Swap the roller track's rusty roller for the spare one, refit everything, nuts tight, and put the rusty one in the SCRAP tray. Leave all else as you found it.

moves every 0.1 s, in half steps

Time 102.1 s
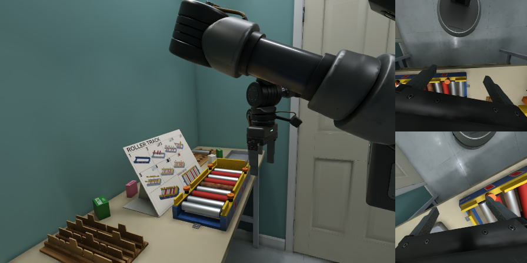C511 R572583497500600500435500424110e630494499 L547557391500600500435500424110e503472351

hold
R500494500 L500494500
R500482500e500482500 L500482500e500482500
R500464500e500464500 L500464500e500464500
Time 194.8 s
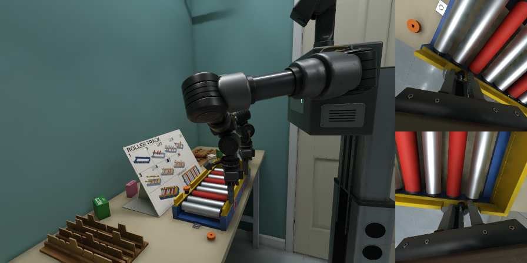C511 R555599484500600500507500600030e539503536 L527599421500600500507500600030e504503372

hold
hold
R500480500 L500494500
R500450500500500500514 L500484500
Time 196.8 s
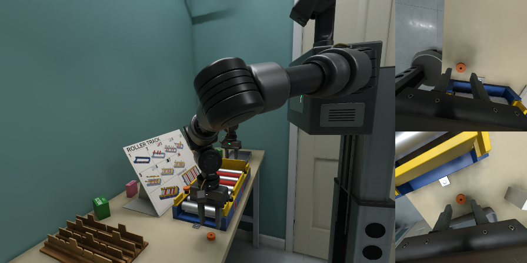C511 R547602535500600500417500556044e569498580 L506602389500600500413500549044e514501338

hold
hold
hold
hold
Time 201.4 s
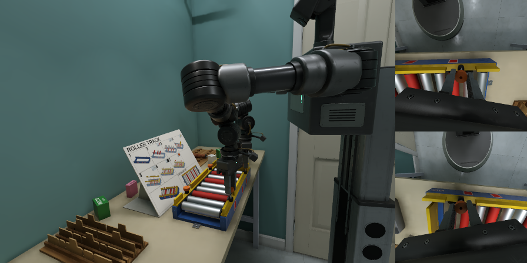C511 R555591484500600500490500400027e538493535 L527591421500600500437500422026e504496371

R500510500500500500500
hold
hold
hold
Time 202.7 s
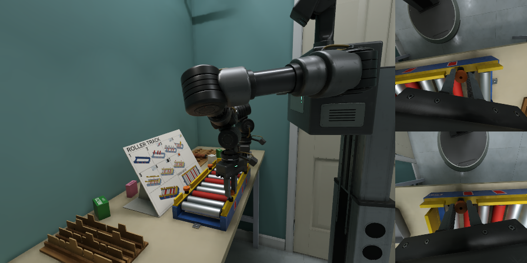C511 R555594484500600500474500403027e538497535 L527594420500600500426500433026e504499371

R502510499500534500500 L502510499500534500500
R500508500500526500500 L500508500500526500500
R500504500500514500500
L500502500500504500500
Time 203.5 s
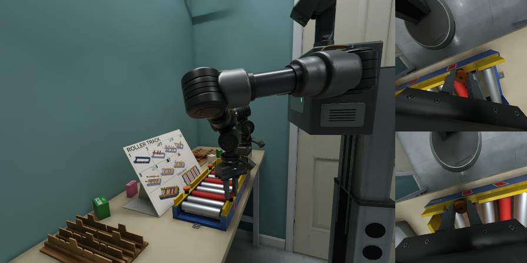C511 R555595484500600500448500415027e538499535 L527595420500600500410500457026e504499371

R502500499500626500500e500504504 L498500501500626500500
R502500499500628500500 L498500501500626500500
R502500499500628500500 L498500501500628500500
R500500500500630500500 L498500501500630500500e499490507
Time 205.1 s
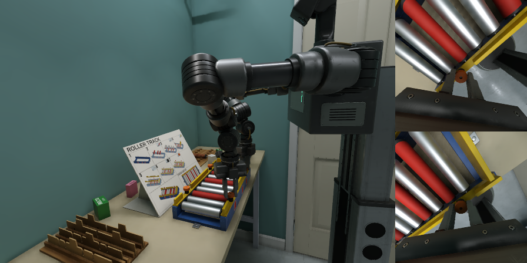C511 R555596483500600500583500555027e539501536 L527596421500600500600500502026e503491377

R498500501502628499500 L503500501500628500500
R498500501500630500500 L502500499500630500500
R500500500500630500500e496486493 L502500499500630500500e500490509
R500500500500628500500e492474491 L502500499500628500500
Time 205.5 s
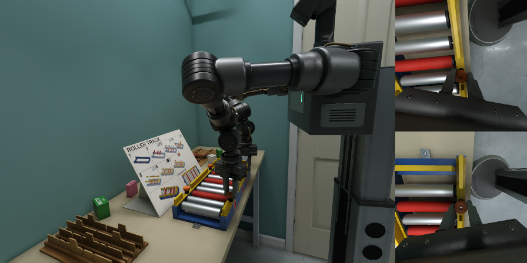C511 R555596483500600500596500471027e539502536 L527596421500600500565500424026e503490378

R500500500500630500500 L502500499500630500500
R500500500499622498500 L502500499500620500500
R500500500499582498500 L500500500500580500500
L500500500500534500500
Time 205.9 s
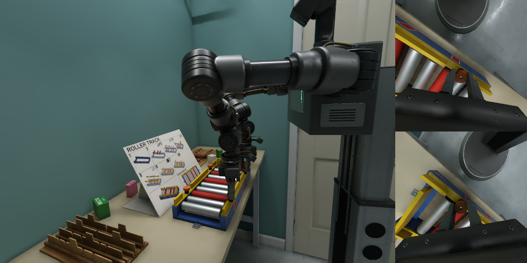C511 R555596484500600500547500412027e539501535 L527596421500600500494500400026e503488379

hold
hold
R500500500500500500510 L500500500500500500510
R500500500500500500509
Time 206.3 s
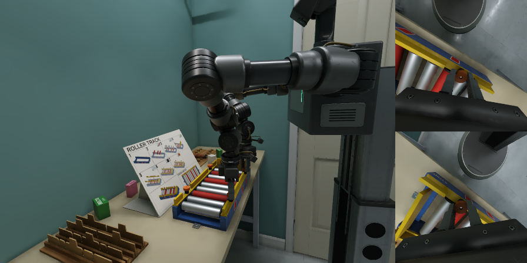C511 R555596484500600500545500411027e539501536 L527596421500600500490500400027e503488379

hold
hold
R500500500500492500500 L500500500500492500500
R502500499500452500500e498494497 L500500500500450500500e501500502
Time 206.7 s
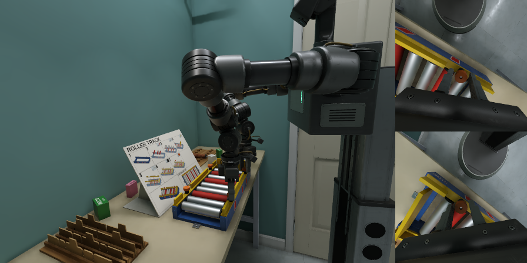C511 R555596484500600500547500412036e539501536 L527596421500600500492500400036e503489379

R502500499500406500500 L500500500500404500500
R501498502500378500500 L500500500500378500500
R501500502500372500500e497488499 L500500500500374500500e498510492
R500500500500370500500 L500500500500372500500
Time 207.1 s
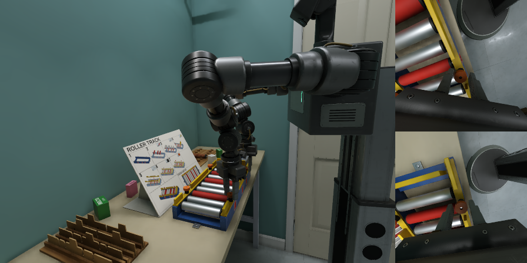C511 R555596484500600500594500466036e538499535 L527596421500600500561500421036e503490378

R500500500500370500500 L500498500500370500500e498506492
R500500500500370500500 L500500500500370500500
R500500500500372500500 L500500500501372502500
R500500500500372500500e497490495 L500500500500372500500e503510494
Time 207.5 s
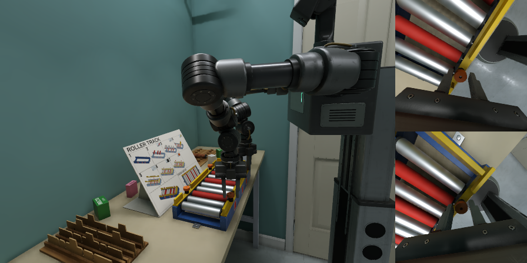C511 R555596484500600500585500553036e538498534 L527596421500600500600500499036e503492376

R500498500500372500500 L500500500500374500500
R500498500500370500500 L498498501500372500500e501504497
R502500499500370500500 L500500500500370500500
R502500499500370500500e497492495 L500500500500370500500
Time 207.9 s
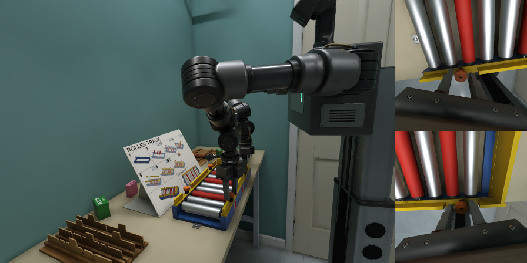C511 R555596484500600500512500599036e538496533 L527596421500600500564500577036e503494375

R500500500500370500500 L500500500500372500500
R500500500500370500500 L500500500500370500500e501506497
R500500500500372500500 L500500500500372500500
R500500500500372500500e496490498 L500500500500372500500
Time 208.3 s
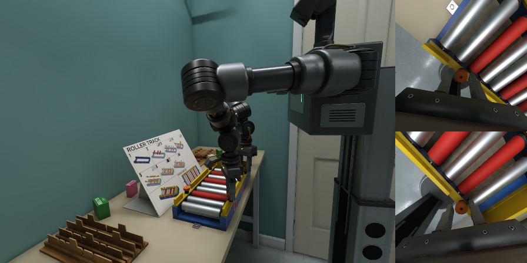C511 R555596483500600500430500571036e537495532 L527596421500600500480500598036e503495374

R501500502499370498500 L500500500500372500500
R500500500499370498500 L500500500500372500500
R500500500500370500500e498490497 L500500500499370498500e500508496
R500500500498372501500 L500500500500370500500
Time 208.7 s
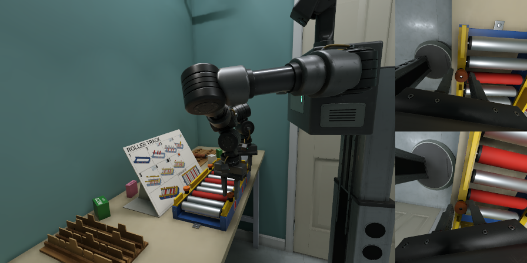C511 R555596484500600500401500490036e537493532 L527596421500600500411500546036e504498372

R500498500498372501500 L498500501500372500500
R501500502500372500500e499488494 L500500500500372500500e502508499
R501500502500378500486 L500498500500380500486
R500500500500420500500 L500500500500422500500
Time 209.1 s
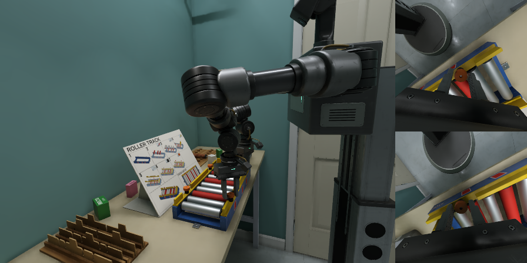C511 R555596484500600500444500417034e537491530 L527595421500600500408500461036e504499372

hold
L500500500500494500500
hold
hold
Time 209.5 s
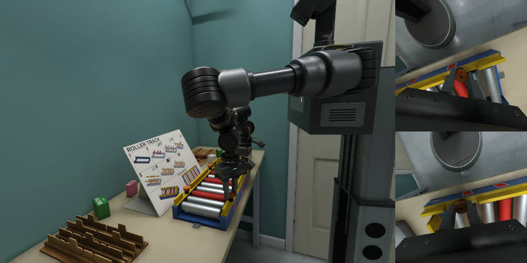C511 R555596484500600500457500410026e537491531 L527596421500600500414500449027e504500371

R500500500500508500500 L500500500500508500500
R500500500500550500500 L500500500500550500500
R500500500500596500500 L500500500500596500500e498490505
R500500500500624500500 L500500500500624500500
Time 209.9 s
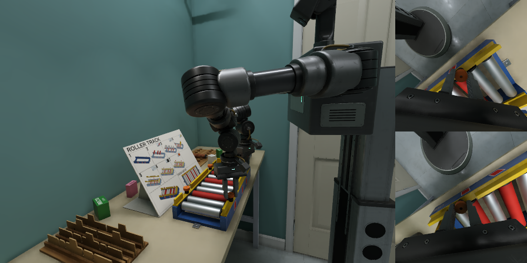C511 R555596484500600500423500436026e537492531 L527596421500600500401500489027e504499372

R500500500500628500500e499502503 L500500500500628500500
R500500500500628500500 L500500500500630500500
R499500498500630500500 L500500500500630500500
R499500498500632500500 L498500501500630500500e497484506
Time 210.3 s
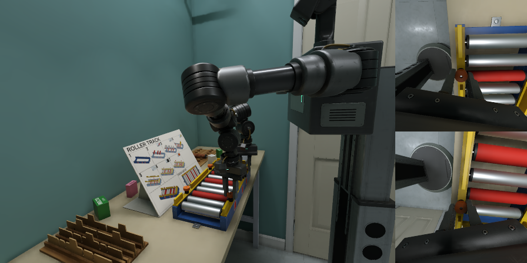C511 R555596484500600500402500520026e537493532 L527596421500600500430500571027e504498373

R499500498500630500500 L498500501500630500500
R499500498500628500500 L498500501500628500500
R499500498499628498500e502504503 L498500501500628500500
R497500499499630498500 L498500501500630500500
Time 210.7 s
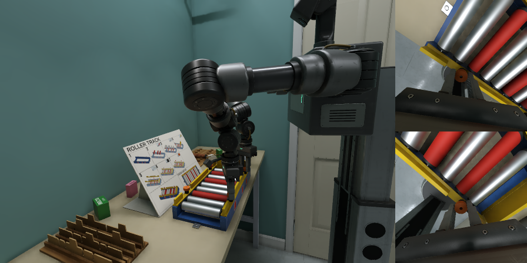C511 R555596484500600500455500589026e537495533 L527596421500600500512500599027e503495374

R497500499500628500500 L498500501501628502500e498488505
R497500499500630500500 L498500501501628502500
R497500499500630500500 L498500501500630500500
R498500501500628500500e502506503 L498500501500630500500e499486507
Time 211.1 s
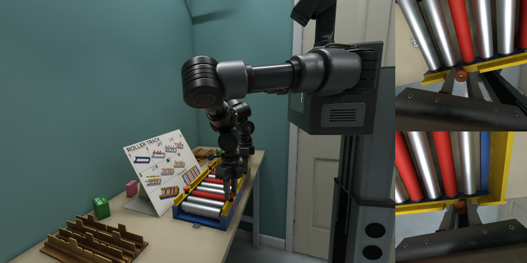C511 R555596484500600500541500591026e538497534 L527596420500600500585500553027e503493375

R498500501500630500500 L498500501500630500500
R498500501500630500500 L498500501500628500500
R498500501500630500500 L499500503500630500500
R498500501500630500500e501504502 L499500503500630500500e499488507
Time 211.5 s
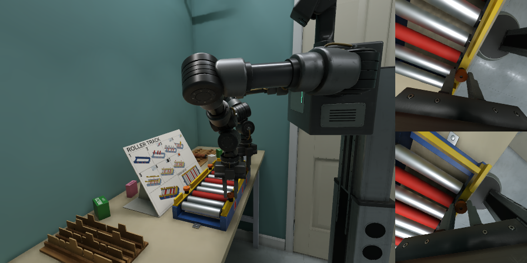C511 R555596484500600500597500525026e538499535 L527596420500600500594500467027e503491376

R498500501500628500500 L499500503500628500500
R498500501500628500500 L499500503500630500500
R498500501500630500500 L499500503500630500500e499508494
R498500501500630500500 L501500502500630500500
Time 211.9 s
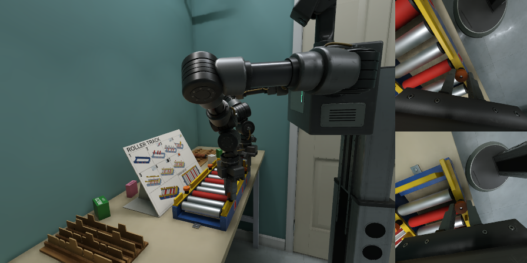C511 R555596484500600500580500440026e539500535 L527596421500600500533500406027e503490377

R498500501500620500500e501504502 L501500502500620500500
R500500500500580500500 L501500502500580500500
R500500500500534500500 L500500500500534500500
hold
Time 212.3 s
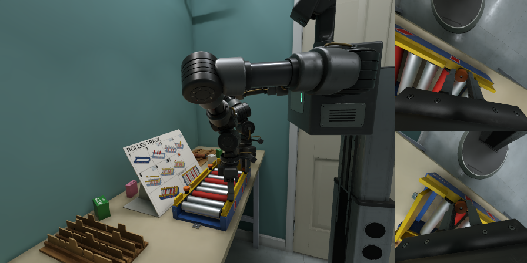C511 R555596484500600500544500410026e539501536 L527596421500600500487500401027e503490377

hold
R500500500499500498510 L500500500500500500510
L500500500500500500509
hold
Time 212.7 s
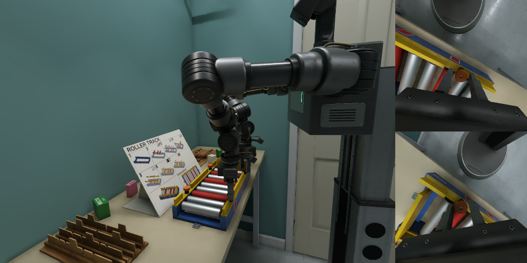C511 R555596484500600500544500410036e539501536 L527596421500600500487500401036e503490377

R500500500500500500500
R500500500500492500500 L500498500500492500500
R500500500500454500500 L500498500500454500500
R500500500500412500500 L500500500500410500500
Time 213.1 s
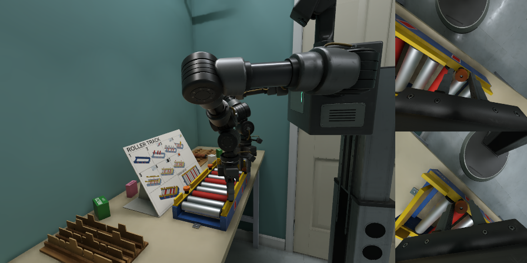C511 R555596484500600500561500421036e539501536 L527596421500600500507500400036e503491377

R501500502500386500500e497488495 L500500500500386500500
R500500500500382500500 L501500502500382500500
R502498499500380500500 L502500499500380500500
R502498499500380500500 L500500500500380500500e500504496
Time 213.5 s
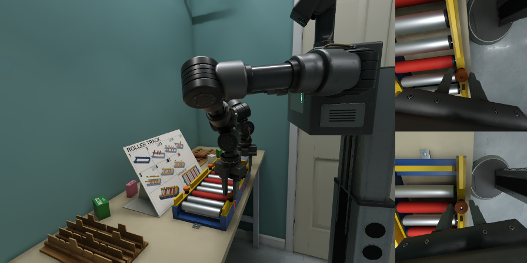C511 R555596484500600500600500491036e538499535 L527596421500600500578500438036e503493375

R500500500500382500500 L500500500500382500500
R500500500498382501500 L500500500500382500500
R500500500498380501500e499492498 L502500499500378500500
R500500500500380500500 L500500500500380500500
